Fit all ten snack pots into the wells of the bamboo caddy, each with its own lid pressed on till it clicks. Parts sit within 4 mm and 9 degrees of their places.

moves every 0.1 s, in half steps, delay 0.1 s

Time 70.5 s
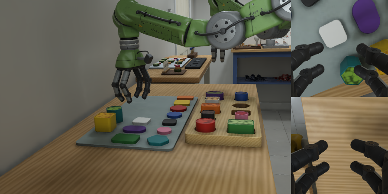C514 R576552616500600500474500403031t518476647i518524646m482524646r482476646e612516553 L479563500501600500427501431045t518531646i518470646m482469646r482530646e544507466

L440518517502502504500
L467516511
L489512504
hold
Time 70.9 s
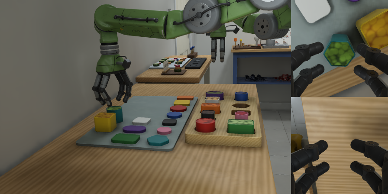C514 R576552616500600500474500404031t518476647i518524646m482524646r482476646e612516553 L467567504501600500426500433045t518531646i518470646m482469646r482530646e537502469

hold
hold
L502518501e496514505
L502536504
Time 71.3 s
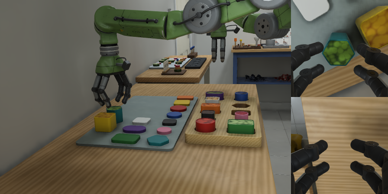C514 R576552616500600500474500404031t518476647i518524646m482524646r482476646e612516553 L467569504500600500426500433045t518531646i518470646m482469646r482530646e537504469

L503536503
L501522498500500500500
L503512497
hold
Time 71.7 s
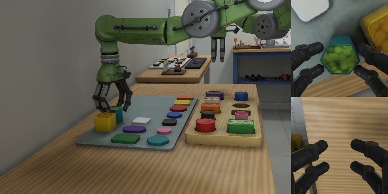C514 R576552616500600500474500404031t518476647i518524646m482524646r482476646e612517553 L467575505500600500426500433045t518531646i518470646m482469646r482530646e536505470

hold
hold
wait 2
L503500497t500495500i500505500m500505500r500495500
Lt500490500i500511500m500510500r500490500
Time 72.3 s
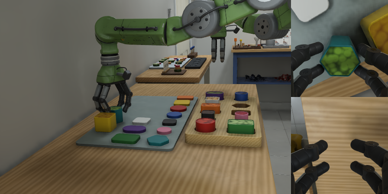C514 R576552616500600500474500404031t518476647i518524646m482524646r482476646e612517553 L467575505500600500426500433044t518530646i518470646m482470646r482530646e537505470

Lt500489500i500512500m500511500r500489500
L501496498t500498500i500501500m500504500r500497500
L501496498t500496498i500508497m500506498r500494498
L504492498t500491496i500516494m500513495r500487495
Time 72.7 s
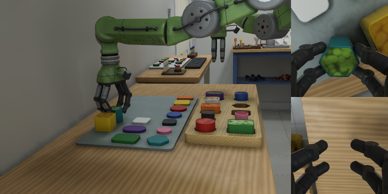C514 R576552616500600500474500404031t518476647i518524646m482524646r482476646e612517553 L467575505500600500426500433036t518526647i518474647m482474647r482525647e536505470

L511476499t500491497i500515495m500512496r500488496
L526460501i500513496
L557452504i500514496r500487496
L588456505t500490497i500516495m500513496r500485495
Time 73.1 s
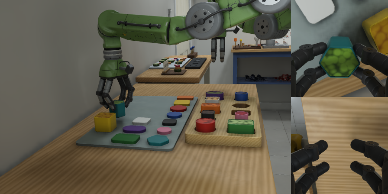C514 R576552616500600500474500404031t518476647i518524646m482524646r482476646e612516553 L473568505500600500426500433034t518525646i518475646m482476646r482525646e542508469

L604466508t500488496i500518494m500516495r500483494
L608476509i500519494
L608486509498498499500
L608492509m500517495
